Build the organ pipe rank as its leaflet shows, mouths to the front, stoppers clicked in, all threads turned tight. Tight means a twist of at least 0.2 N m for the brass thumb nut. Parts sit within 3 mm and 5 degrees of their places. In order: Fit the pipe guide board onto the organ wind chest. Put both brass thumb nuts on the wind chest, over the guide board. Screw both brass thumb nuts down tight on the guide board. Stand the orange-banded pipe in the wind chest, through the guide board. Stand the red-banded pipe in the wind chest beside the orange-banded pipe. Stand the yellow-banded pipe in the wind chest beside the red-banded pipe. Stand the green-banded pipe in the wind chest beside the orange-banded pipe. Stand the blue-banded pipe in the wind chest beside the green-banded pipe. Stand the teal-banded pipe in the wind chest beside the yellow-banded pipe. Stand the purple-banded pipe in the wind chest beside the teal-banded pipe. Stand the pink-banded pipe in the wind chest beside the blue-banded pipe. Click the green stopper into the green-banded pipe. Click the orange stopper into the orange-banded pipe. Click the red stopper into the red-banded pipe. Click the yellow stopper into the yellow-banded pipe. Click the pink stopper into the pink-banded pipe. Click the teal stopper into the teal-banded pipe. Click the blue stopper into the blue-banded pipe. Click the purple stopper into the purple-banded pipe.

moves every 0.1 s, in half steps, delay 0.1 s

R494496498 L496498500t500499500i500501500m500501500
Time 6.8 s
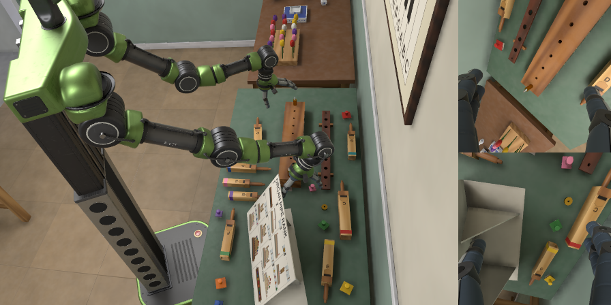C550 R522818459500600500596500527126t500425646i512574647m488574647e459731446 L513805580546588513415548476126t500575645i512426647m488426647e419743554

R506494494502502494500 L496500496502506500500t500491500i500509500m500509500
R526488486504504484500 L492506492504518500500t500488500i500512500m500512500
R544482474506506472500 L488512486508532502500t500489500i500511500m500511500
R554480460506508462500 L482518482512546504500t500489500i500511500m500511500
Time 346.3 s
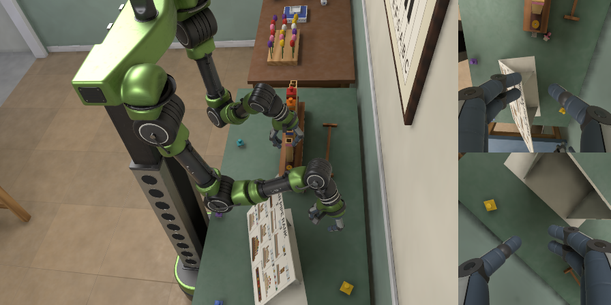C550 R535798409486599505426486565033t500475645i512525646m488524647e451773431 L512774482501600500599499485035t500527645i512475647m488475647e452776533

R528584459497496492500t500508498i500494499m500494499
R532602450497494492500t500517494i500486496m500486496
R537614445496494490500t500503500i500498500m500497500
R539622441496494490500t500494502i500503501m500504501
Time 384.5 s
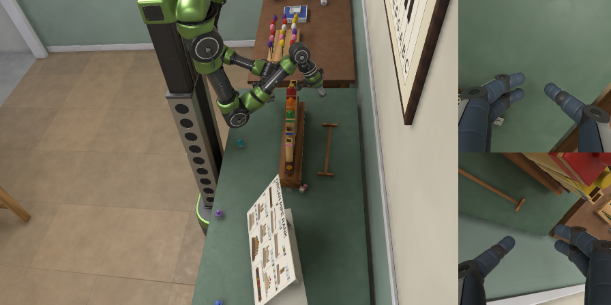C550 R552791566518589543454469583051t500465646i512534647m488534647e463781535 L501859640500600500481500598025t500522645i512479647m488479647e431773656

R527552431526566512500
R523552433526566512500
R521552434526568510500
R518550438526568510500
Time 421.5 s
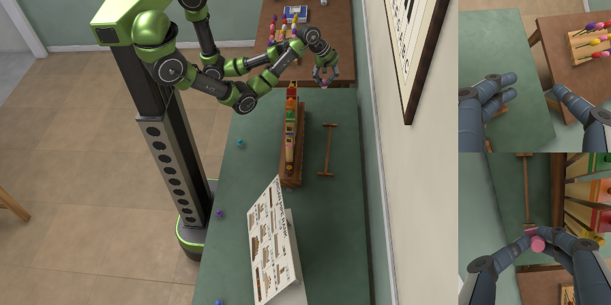C550 R557776560499600500401499517007t500488645i512511646m488513646e472755528 L520797633482586548551466579046t500532646i512469646m488469647e441777608

B460440500
B462443500
B464446500
B466450500
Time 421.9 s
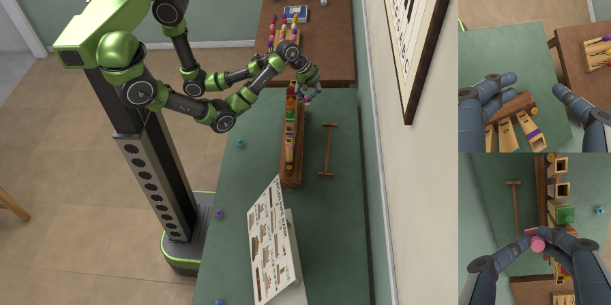C550 R536776538499600500401499516007t500488645i512511646m488513646e452755507 L500797612482586548551466579046t500532646i512469646m488469647e421777586

B469455500
B474461500
B479468500
B484476500
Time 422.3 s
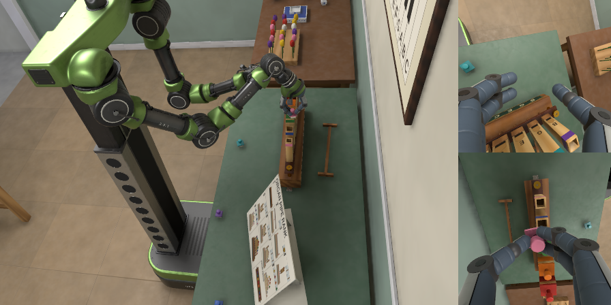C550 R521776522499600500401499517007t500488645i512511646m488513646e436755490 L485797596482586548551466579046t500532646i512469646m488469647e405777569

B489484500
B495492500
hold
hold
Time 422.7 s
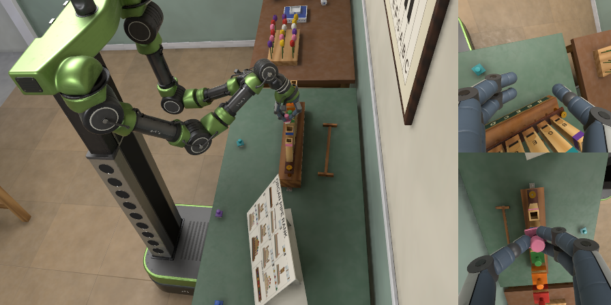C550 R516776517499600500401499516007t500488645i512511646m488513646e430755483 L480797590482586549551466579046t500532646i512469646m488469647e399777563

hold
hold
hold
hold
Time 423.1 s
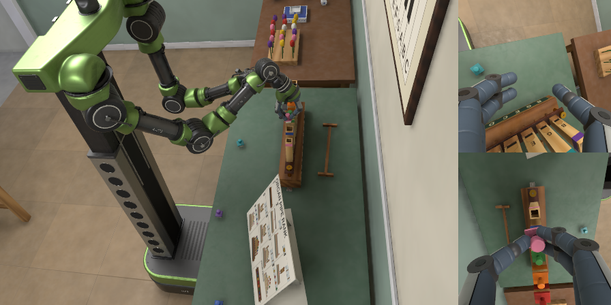C550 R517776518499600500401499516007t500488645i512511646m488513646e430755483 L481798592482586548551466579046t500532646i512469646m488469647e399777563

hold
hold
hold
R498516500 L491516493495492497500t500495500i500506500m500505500
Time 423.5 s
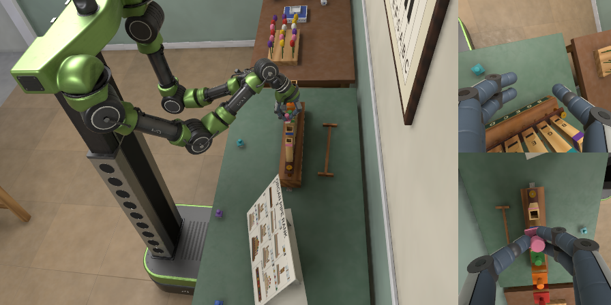C550 R517776518499600500401499517007t500488645i512511646m488513646e430755483 L480797591482586548551466579046t500532646i512469646m488469647e399777563

R498534498 L482536487490484491500i500510500
R498556498 L472562478486476486500t500495500i500504500m500505500
R500568498 L467578473481472483500t500494500i500504500m500505500
R500574500 L460596468479466481500t500495500i500503500m500505500
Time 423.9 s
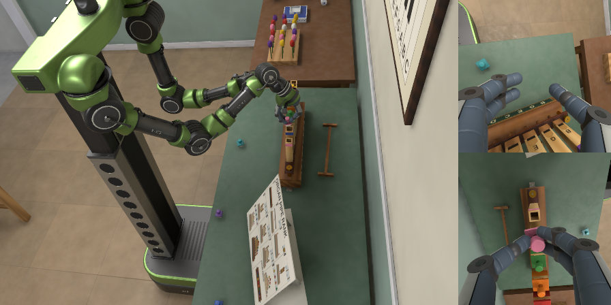C550 R517783518499600500401499517007t500488645i512511646m488513646e429756483 L478804589482589542542468585035t500527646i512476646m488474647e397777563

R500576500 L456610465477464482500t500498499i500502500m500501500
R500570500 L453618463476462480500t500495498i500505499m500504499
R500558500 L453622461476462480500t500498500i500501500m500501500
R498536498 L451622462474462480500t500494499i500503499m500504499
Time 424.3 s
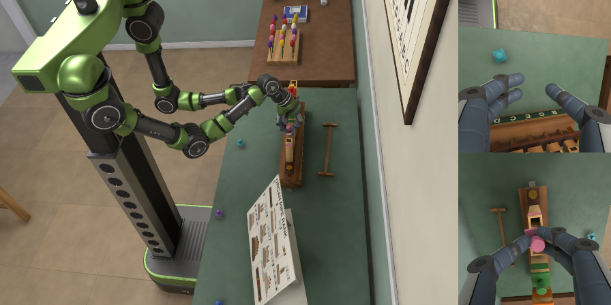C550 R517796518499600500401499517007t500488645i512511646m488513646e426759481 L470826582486596524517478596025t500521644i512480646m488478646e389777564

R498518498 L451620462474462480500t500492498i500505499m500506499
L454610465476462480500t500502501i500499501m500500501
L458600469479464481500i500498501
L465582473481468483500m500497501
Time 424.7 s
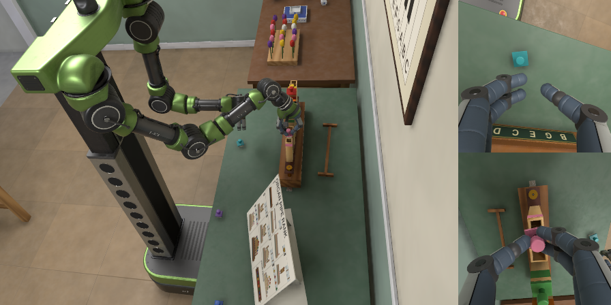C550 R517799518499600500401499516007t500488645i512511646m488513646e426759481 L463846576494599508493491599023t500520645i512480646m488480647e383777565

L472564478483474485500
L481538485488484490500
L490518491
hold
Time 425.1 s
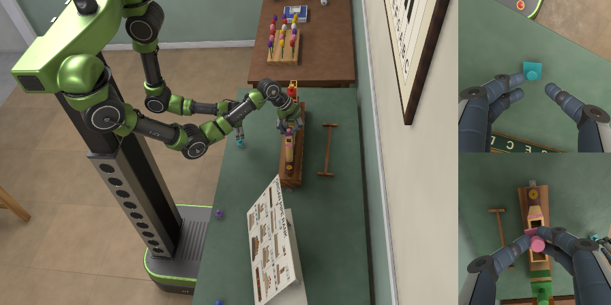C550 R518799518499600500401499517007t500488645i512511646m488513646e426759481 L459854573500600500481500598026t500522646i512479646m488479647e380776565

hold
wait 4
R497496496
hold
hold
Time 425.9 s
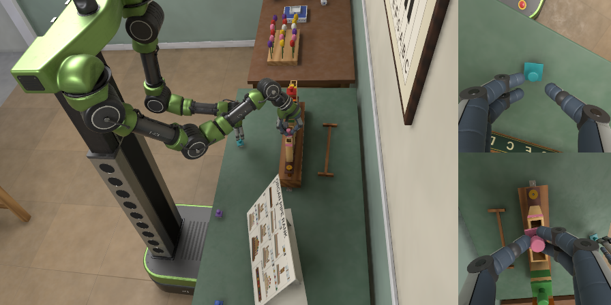C550 R518799518499600500401499516007t500488645i512511646m488513646e426759481 L460854573500600500481500598026t500522646i512479646m488479647e380776565

hold
R497510496500504510500
R497520494501510520500
R499524494501510520500
R499520496
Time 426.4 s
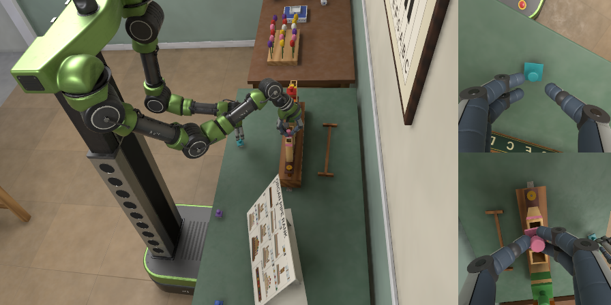C550 R517801518492600500402492520007t500487645i512511646m488513646e429757482 L459854573500600500481500598026t500522646i512479646m488479647e380776565

R498516498
R496512499
R496510499 L496498499
R498510498
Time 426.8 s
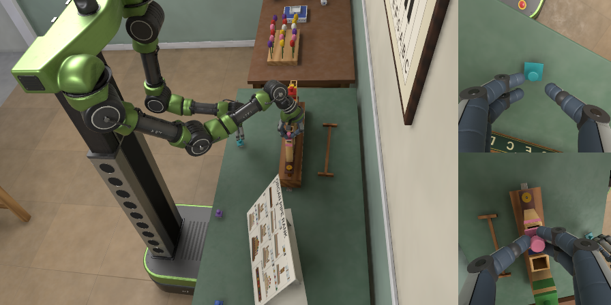C550 R517804518489599501403489521007t500487645i512511646m488513646e430756482 L460854573500600500481500598026t500522646i512479646m488479647e380776565

hold
hold
hold
R498500498
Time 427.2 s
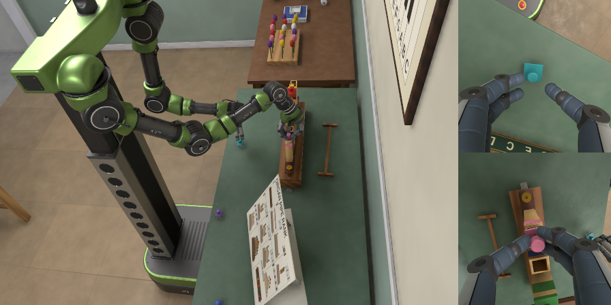C550 R517805518489599501403489521007t500487645i512511646m488513646e430756482 L459854573500600500481500598026t500522646i512479646m488479647e380776565

hold
hold
R496504499
R498510498
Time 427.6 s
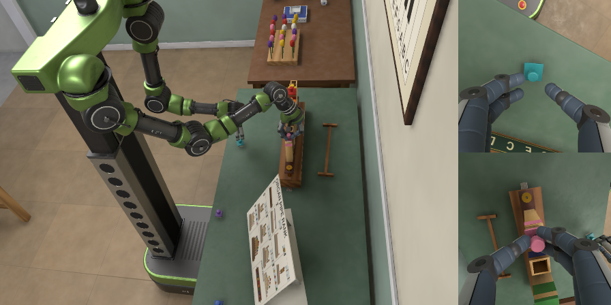C550 R517805518489599501403489521007t500487645i512511646m488513646e430756482 L459854573500600500481500598026t500522646i512479646m488479647e380776565

R497520496
R500524498
R497528496
R495530497
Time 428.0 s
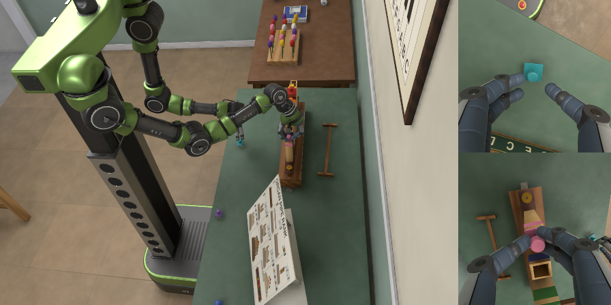C550 R518807518489599501403489521007t500488645i512511646m488513646e429756482 L459854573500600500481500598026t500522646i512479646m488479647e380776565

Rt500509496m500494498
Rt500506497i500495498m500495498
R493518497t500502500i500498500m500498500
R493510497t500499501i500500501m500500501
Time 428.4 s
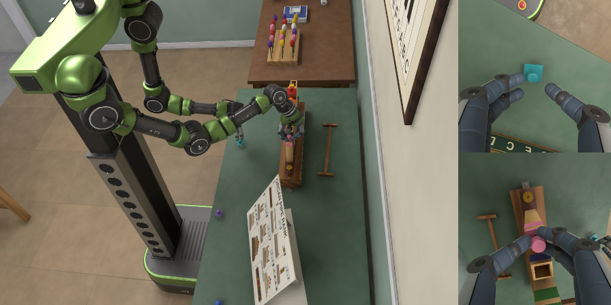C550 R518808518490600501403490521007t500488644i512511645m488513645e430756482 L459854573500600500481500598026t500522646i512479646m488479647e380776565

R493502497t500497501i500502501m500502501
R493496497t500496500i500503500m500503500
R493496497t500494501i500505500m500505500
R493492497t500487501i500514500m500512500
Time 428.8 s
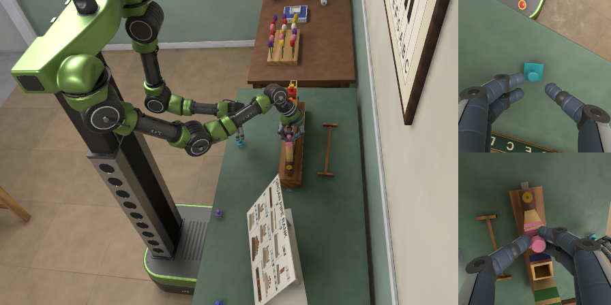C550 R518808518489599501403489521010t500486644i512512646m488515646e430756482 L460855573500600500481500598026t500522646i512479646m488479647e380776565

R496482499t500488501i500512501m500510501
R496468499t500492501i500508501m500506501
R498452498t500498500
R498442498
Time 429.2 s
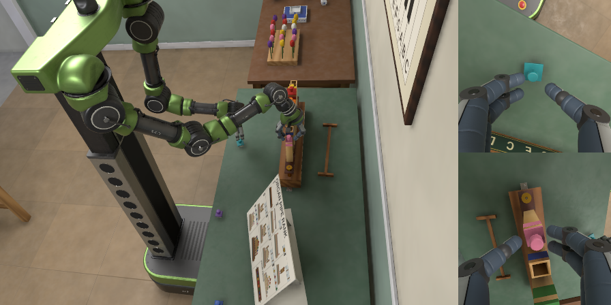C550 R517805518489599501403489521034t500474645i512525647m488525647e430756482 L459854573500600500481500598026t500522646i512479646m488479647e380776565

R498454498
R498474498
hold
hold
